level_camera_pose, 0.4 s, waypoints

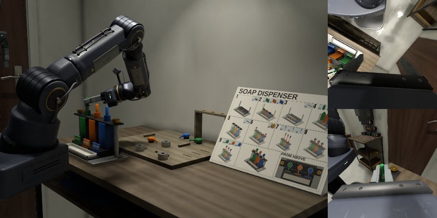R -302 215 1509, -96 26 8, 8 0 100, 11. L -641 68 1445, 0 100 0, -93 0 37, 110. Base. Camera 1192, 0 16 99, 100 0 0
R425554627404526508508500600011 L340517611500600500407500537110 B500500500

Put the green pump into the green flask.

R425558627404526508508500600007
